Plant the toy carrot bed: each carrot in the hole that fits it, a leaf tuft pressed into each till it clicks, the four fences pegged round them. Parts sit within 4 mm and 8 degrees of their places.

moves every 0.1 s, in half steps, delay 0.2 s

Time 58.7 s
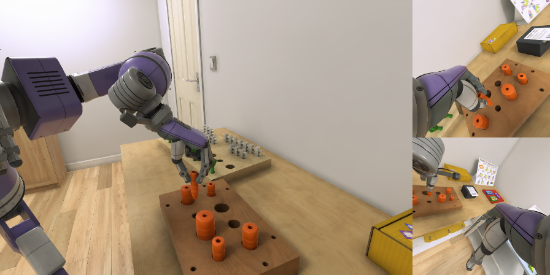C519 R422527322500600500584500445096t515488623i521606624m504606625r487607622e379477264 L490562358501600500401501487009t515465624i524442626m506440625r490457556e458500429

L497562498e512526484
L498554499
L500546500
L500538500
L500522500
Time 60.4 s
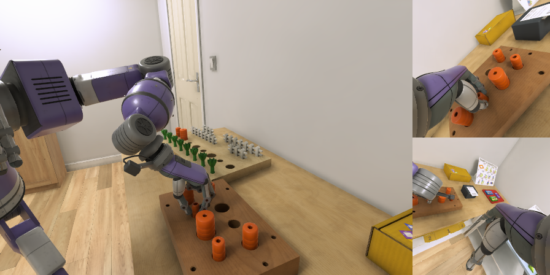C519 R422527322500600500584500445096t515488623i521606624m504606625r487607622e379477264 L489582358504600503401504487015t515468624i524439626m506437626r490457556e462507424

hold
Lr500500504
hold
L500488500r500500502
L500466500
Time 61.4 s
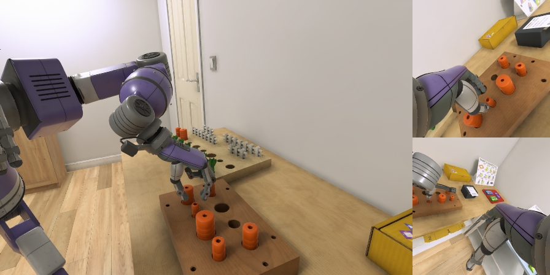C519 R422527322500600500584500445096t515488623i521606624m504606625r487607622e379477264 L489570359504600502401504487031t515476625i524430626m506430626r490460566e459503428

L492502636498500503500
L490506639498500503500
L489508638498500503500e372608588
L489508638
L487508637501500503500
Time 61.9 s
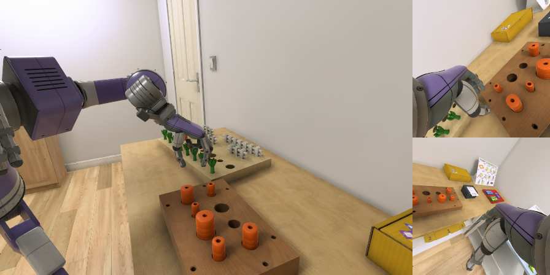C519 R422527322500600500584500445096t515488623i521606624m504606625r487607622e379478263 L488565391501600501401501488040t515481624i524426626m506426626r490460566e436521459

L485506636
L483506640e388554514
L482506634e403536506
L480508637e413528501
L477508634e427520498
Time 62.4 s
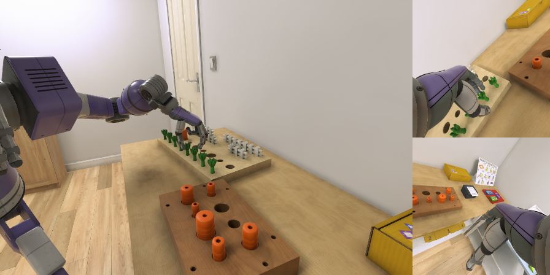C519 R422527322500600500584500445096t515488623i521606624m504606625r487607622e379477263 L484567427500600499401500488040t515481624i524426626m506426626r490460566e404542469

L476506633
L475504634503502499500
L473506636
L473506633
L471506632500500500500
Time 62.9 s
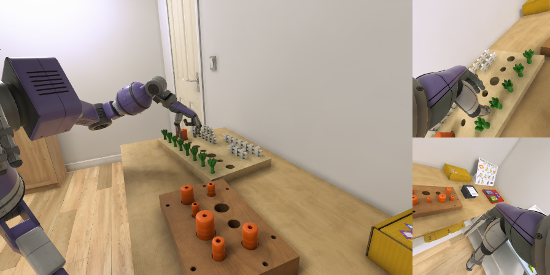C519 R422527322500600500584500445096t515488623i521606624m504606625r487607622e379478263 L478568464500600500401500488040t515481624i524426626m506426626r490460566e385548469

L470504622
L474504608
L480504591
L485504563
L491502539
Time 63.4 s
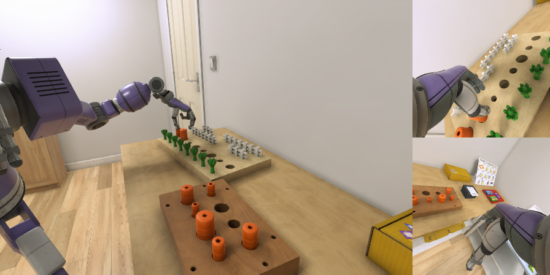C519 R422527322500600500584500445096t515488623i521606624m504606625r487607622e379478264 L470570497500600499401500489040t515481624i524426626m506426626r490460566e382546469

L498500515
hold
hold
hold
hold
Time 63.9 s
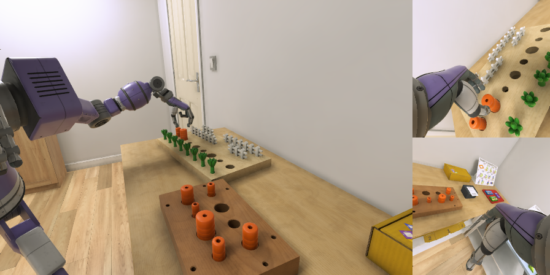C519 R422527322500600500584500445096t515488623i521606624m504606625r487607622e379478264 L468570507500600500401500489040t515481624i524426626m506426626r490460566e384544470

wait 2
L500518500
L500536500t500496500i500505500m500504500
L500542500t500493500i500507500m500506500
L500538500i500507500
L500522500t500495500i500507500m500506500
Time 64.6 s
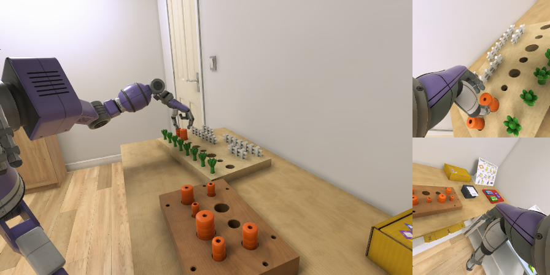C519 R422527322500600500584500445096t515488623i521606624m504606625r487607622e379477264 L468574507500600500401500489039t515480624i524427626m506426626r490460566e384546469

Lt500497499i500503499m500502499
Lt501491498i499505498m500504498r500500498
Lt502485496i499506497m500505497r500500497
Lt502484496i499507498m500506498
Li499508498r500500497
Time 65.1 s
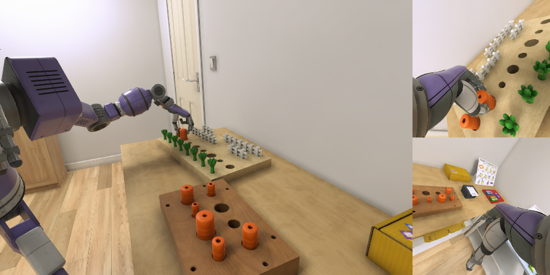C519 R422527322500600500584500445096t515488623i521606624m504606625r487607622e379477264 L468579507500600500401500489030t515477624i524432626m506431625r490460566e383548468

L500498500m500507498r500500497
L500478500t501486497
L501454498r500500497
L504426486
L510410469
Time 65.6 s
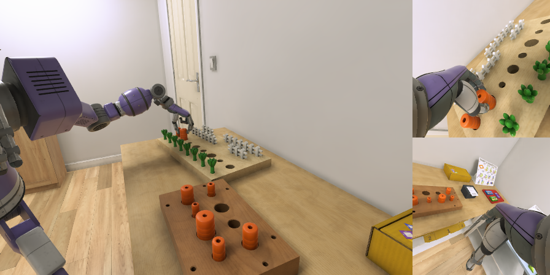C519 R422527322500600500584500445096t515488623i521606624m504606625r487607622e379478264 L468577507500600500401500489029t515476624i524432625m506431625r490460561e384547469

L519418434r500499497
L525442401
L531468380
L534490371r500499499
L535500369
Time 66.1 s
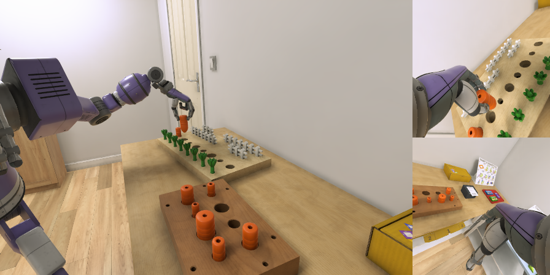C519 R422527322500600500584500445096t515488623i521606624m504606625r487607622e379477264 L472558493500600500401500489029t515476624i524432625m506432625r490459557e385541471

L535500369
L534498371e539482505
L535498369
L534500371
L533500373
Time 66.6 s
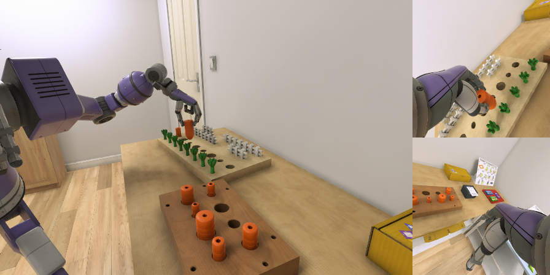C519 R422527322500600500584500445096t515488623i521606624m504606625r487607622e379477264 L480557462500600501401500489029t515476624i524432625m506432625r490458556e391540471

L535498369
L534498371
L535498369
L535498369498498499500
L534498371
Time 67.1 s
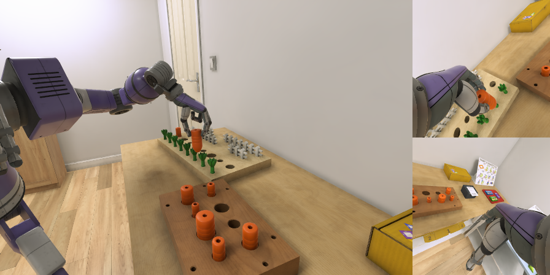C519 R422527322500600500584500445096t515488623i521606624m504606625r487607622e379477264 L490556424500600501401500489029t515476624i524432625m506432625r490458556e413532470

L533498373
L533498368
L534498371
L530498382e581458409
L524500402e561472415
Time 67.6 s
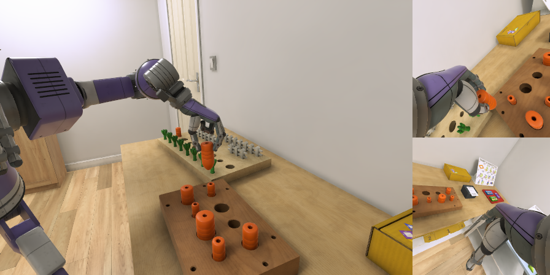C519 R422527322500600500584500445096t515488623i521606624m504606625r487607622e379477264 L499556389500600500401500488029t515476624i524432625m506432625r490458556e442515454

L518500424e542480434
L515496448
L507498474
L502500492500500500500
hold
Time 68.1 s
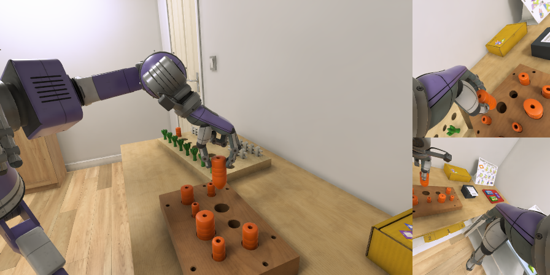C519 R422528322500600500584500445096t515488623i521606624m504606625r487607622e379477264 L505556366500600500401500488029t515476624i524432625m506432625r490458556e457507435

hold
hold
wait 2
L500522500
L500544500501500503500
L502560501
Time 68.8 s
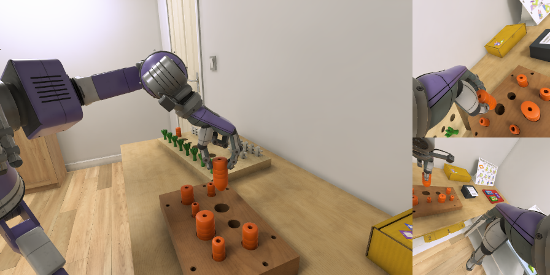C519 R422527322500600500584500445096t515488623i521606624m504606625r487607622e379477264 L505556364500600500401500488029t515476624i524432625m506432625r490458556e457507434

L502564501501500503500
L500558500
L500552500
L498544499
L499538502
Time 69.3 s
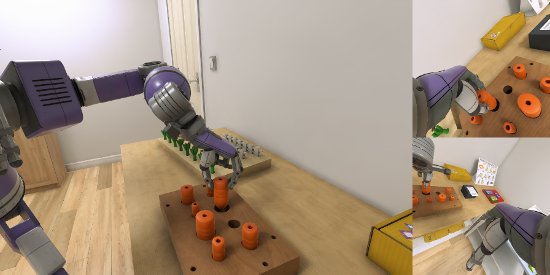C519 R422527322500600500584500445096t515488623i521606624m504606625r487607622e379477264 L506571364498600501401498488029t515476624i524432625m506432625r490458556e458510432

L500522500
L500508500
hold
hold
Lt501489498i499506499m500505499r500499500
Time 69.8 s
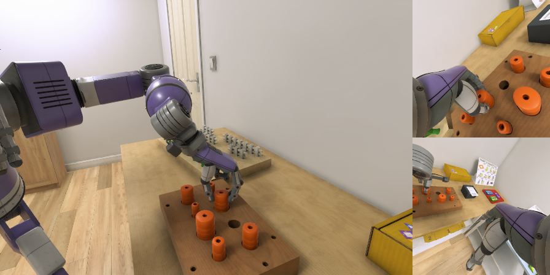C519 R422527322500600500584500445096t515488623i521606624m504606625r487607622e379477264 L506578364498600501401498488029t515476624i524432625m506432625r490458556e459512432

Lt500496500i500502500m500502500
Lt500501500i500499500m500499500r500501500
Lt500501500i500499500r500501500
Lt500501500i500498500m500498500
Lt500502500i500497500m500497500
Lt500504500i500495500m500495500r500500502
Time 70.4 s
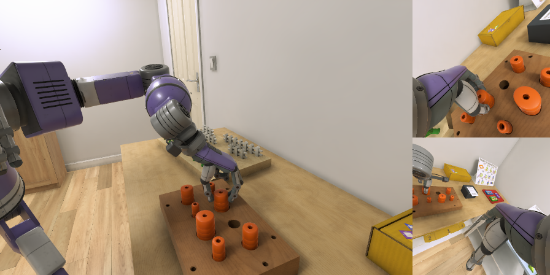C519 R422527322500600500584500445096t515488623i521606624m504606625r487607622e379477264 L506578364498600501401498488032t515478625i524431626m506430625r490458556e459512432

Lr500501505
Lt500502500i499497500r500502506
Lr500502506
Lr500501505
hold
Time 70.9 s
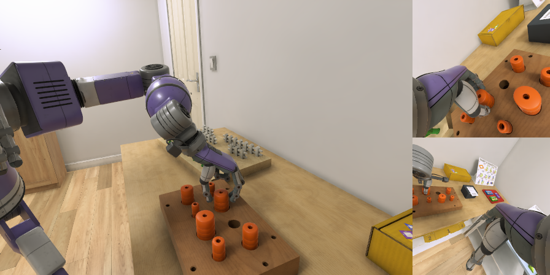C519 R422527322500600500584500445096t515488623i521606624m504606625r487607622e379477264 L506578364498600501401498488041t515481625i524426626m506425625r490459560e459512432

L500496500
L500478500
L499456502t500496500i500503500m500503500r500500501e494494513
L496436514i500502500m500501500
L491432534t501492499i500504499m500504499r500499499
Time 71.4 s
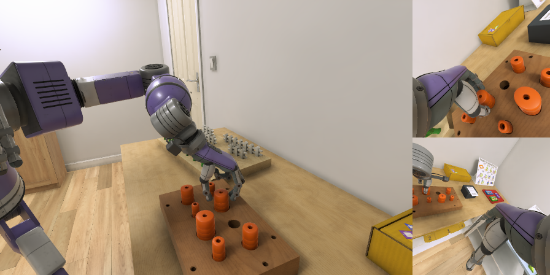C519 R422527322500600500584500445096t515488623i521606624m504606625r487607622e379477264 L506576364498600501401498488041t515482625i524425626m506425625r490460565e459512432

L479454574500498500500t500499500i500501500m500501500r500499500
L467488609t500495499i500503499m500503499
L463504630t500501500i500501500m500501500r500500501
L462508629500498500500t500496500m500502500
L461508629t500502501m500500501
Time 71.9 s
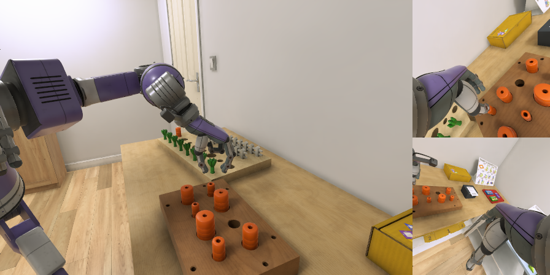C519 R422527322500600500584500445096t515488623i521606624m504606625r487607622e379477263 L502564375498600501401498487032t515476624i524429625m506428625r490459565e449513446

L461508629t500502500e380556574
L463506627500498500500e380550556
L462506629e379544541
L463506630
L463506627500498500500
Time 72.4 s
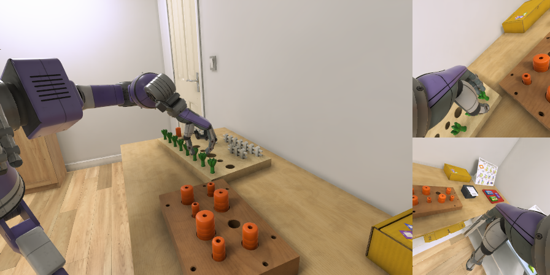C519 R422527322500600500584500445096t515488623i521606624m504606625r487607622e379477263 L491566413499600500401499486032t515476624i524430625m506429625r490459566e419527468

L463506627
L462506629502498501500
L464506625502498501500e422510497
L463508630501498498500
L463506627501498498500
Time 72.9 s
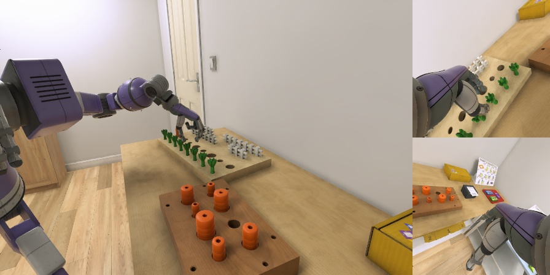C519 R422527322500600500584500445096t515488623i521606624m504606625r487607622e379477263 L482567444499600499401499484032t515477624i524430625m506429626r490459566e390537472

L463506627
L463506627502498501500
L463506630
L462506629501498498500
L463508627
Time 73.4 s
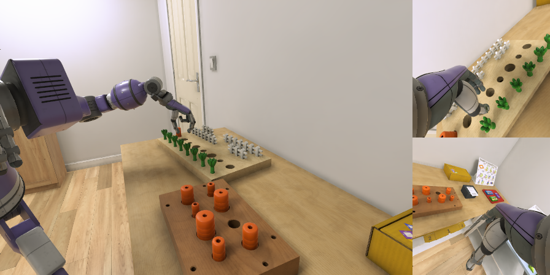C519 R422527322500600500584500445096t515488623i521606624m504606625r487607622e379477263 L471569482499600500402499482032t515477624i524430625m506429626r490459566e376539470

L466506613502498501500
L471504597502498501500
L480504572
L487502548
L494500525
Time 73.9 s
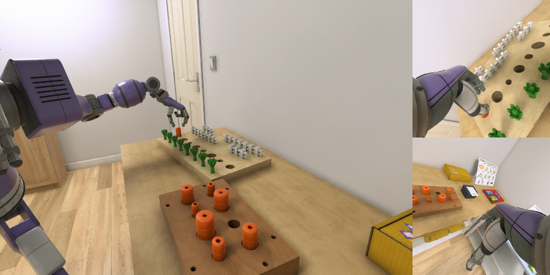C519 R422527322500600500584500445096t515488623i521606624m504606625r487607622e379477263 L462571511500600499402500481032t515477624i524430625m506429626r490459566e378538471

L498500508
hold
hold
hold
hold
hold
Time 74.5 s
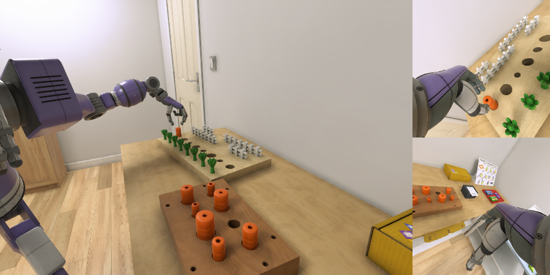C519 R422527322500600500584500445096t515488623i521606624m504606625r487607622e379477264 L459571520500600500402500481032t515477624i524430625m506429626r490459566e380537471

L502520501
L502538501t500498500i500501500m500503499
L502546501t500496500i500504500m500505499
L503540499m500505500
L501524498t500496500i500504500m500504500
Lt500497500i500504500m500504500
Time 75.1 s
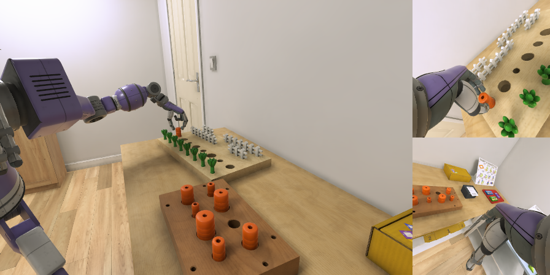C519 R422527322500600500584500445096t515488623i521606624m504606625r487607622e379477264 L460579520500600500402500481027t515474624i524432625m506433625r490459566e381540471

Lt500497500m500505500
Lt500499500i500499500m500500501
L499500502t500494498i500501499m500501499r500500499
Lt501488497i499504499m500503498r500500497
L500496500t501491498i499504499
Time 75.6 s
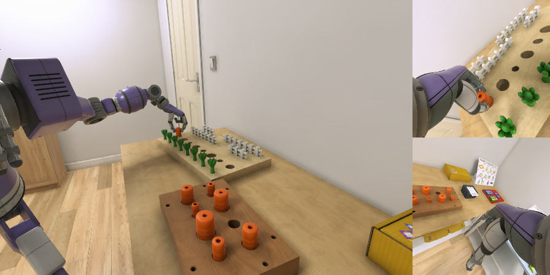C519 R422527322500600500584500445096t515488623i521606624m504606625r487607622e379477264 L460580520500600500402500481023t515473624i524434625m506436626r490459566e381541470

L501476498i499505499m500505498r500500497
L502452497t501492498m500506498r500500497
L504428486i500506499
L510412469t500491498r500500497
L521420431500506500500t500490498r500500497
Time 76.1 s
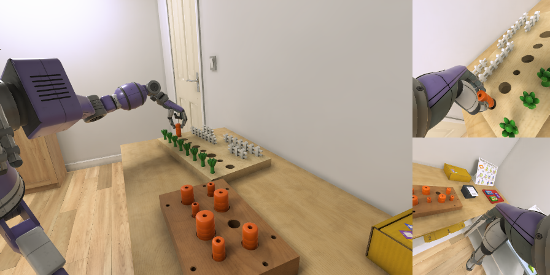C519 R422527322500600500584500445096t515488623i521606624m504606625r487607622e379477264 L460574520500600500402500481021t515471624i523435625m506436625r490459562e380539471

L531442399500512500500t500489497
L536470379500514500500t501487497m499506498r500499497e487496499
L538490371498514499500t502487496i499506498e491498499
L540500370497514501500
L542500366497514501500m500507497r500499499
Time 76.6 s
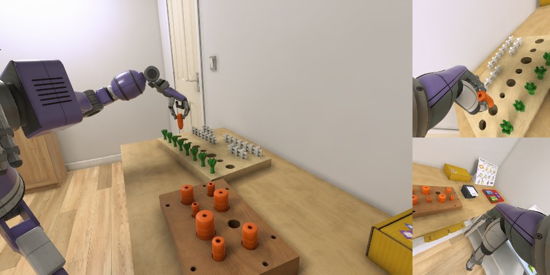C519 R422527322500600500584500445096t515488623i521606624m504606625r487607622e379477264 L467558497500600501401500488020t515471624i524436625m506436625r490459557e378534472

L540500370498512499500
L540500370498512499500
L540500370500514500500
L540500372500514500500
L541500368498514499500
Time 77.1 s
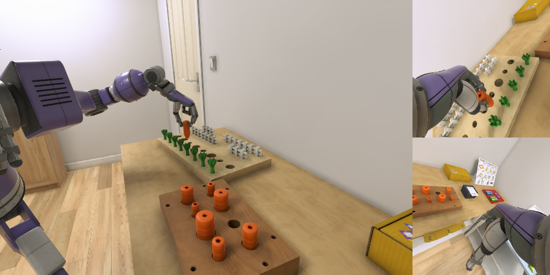C519 R422527322500600500584500445096t515488623i521606624m504606625r487607622e379477264 L478558461500600500400500500020t516471624i524436625m506436625r490458556e382533473

L540498370498514499500
L538498371498514499500e589472493
L538500371500512500500
L538500371500512500500
L540500370498514499500
